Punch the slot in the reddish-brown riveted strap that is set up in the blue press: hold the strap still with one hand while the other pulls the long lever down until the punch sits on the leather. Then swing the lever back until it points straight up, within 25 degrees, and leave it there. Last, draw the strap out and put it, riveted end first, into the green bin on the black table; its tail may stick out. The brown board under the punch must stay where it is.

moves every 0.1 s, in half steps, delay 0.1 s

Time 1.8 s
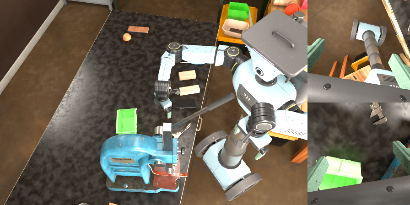C557 R490817440500600500548500412110e509777511 L570734348500600499452501588110e639709343

hold
R505490494496502495500 L497512501499502502500
R516474486488506489495 L490528502500504504494e501518476
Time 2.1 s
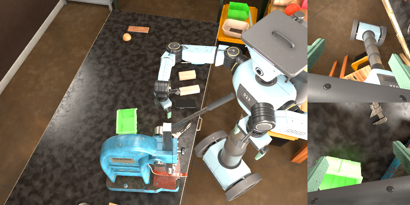C557 R490817440500600499548499412110e509777511 L570735348500600499452501588110e639709343

R526460475481510484500 L483548502498506508500e497532458
R532450469476512481500 L478562504499508511494e496540451
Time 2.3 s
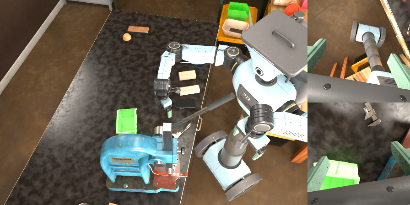C557 R492814438505600493545492411105e509777511 L569738348498600499454500589104e639710340

R534446466475514478500 L475570505498508513500e498538456
R535444466473514477495 L474572507498510513496e499536463
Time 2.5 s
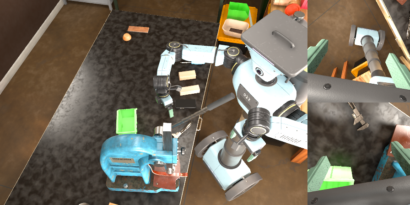C557 R496808434512598484540480410105e509776512 L566746349493600498457499590099e639715335

R534442468473514477500 L473572509498510513500e499534468
R534442468473514477500 L474572507498510513496e499530472
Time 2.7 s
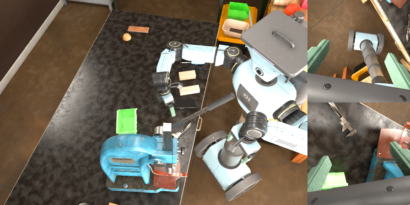C557 R500802431519595474533468411100e509776512 L563754349489599497461498592095e638719331

R533442467473514477500 L472572506498510513500e498526477
R534440466473514477495 L472574506498510513496e498524479
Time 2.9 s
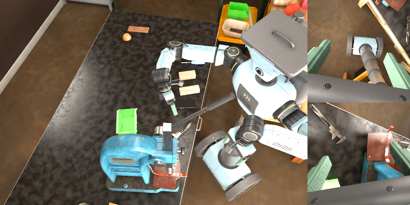C557 R504795427525589463525457413100e509776513 L560762350484599497464497593091e638722328

R533440467473512477500 L474574507498508513500e497524480
R533440467472512476497 L474572507498508513496e494524481
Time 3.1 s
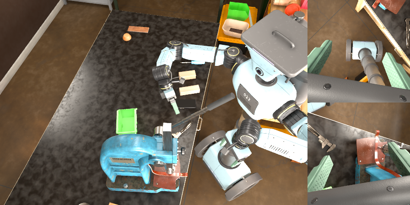C557 R507789423531583453516447417095e509776514 L557770351479598496468497595087e638724326

R533440467473514477500 L474570507498510513500e492524485
R532438469473514477500 L474572507498510513496e489524486
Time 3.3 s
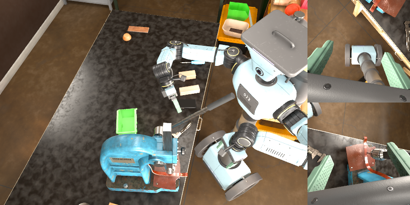C557 R511782420535575444507438422092e509776514 L554778351475597496471496596083e637727324

R532440469473514477500 L475572505498510513500e488524485
R532438469473514477495 L472572506498510513496e485524486
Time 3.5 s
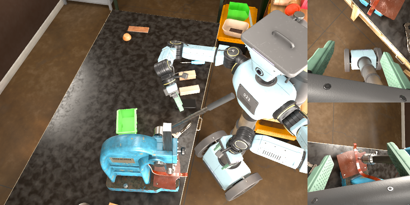C557 R514775417538566435498430428092e510777515 L551786352470595497475496597079e636730322

R530438468473514477500 L472572506498510513500e481524488
R530436468472514476500 L474574507498510513496e478530486
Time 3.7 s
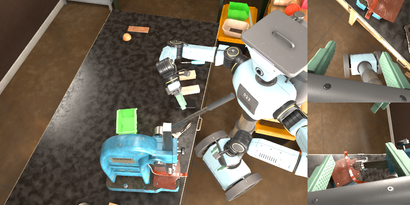C557 R518768413539556427488424436087e510777516 L548794352466594497479495598075e634732321

R529438470472512476500 L474572507497510514500e477534484
R529438470473512477495 L474572507497508514496e474540484
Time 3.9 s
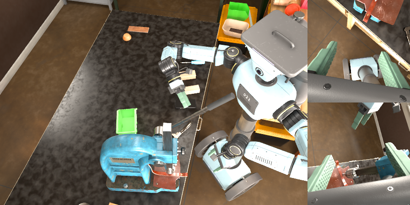C557 R521761410540544419477420445087e510778516 L545802353461592497483496598071e631735319

R529438470473514477500 L475570505498508513500e474544484
R529436470473514477497 L475572505498510513496e473556482
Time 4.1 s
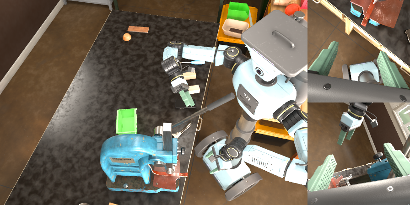C557 R525755407539532414468417454082e510778516 L542810354457590498486496599067e628739318

R528436472473514477500 L474570507498510513500e475558483
R526438471473514479500 L474572507498510513496
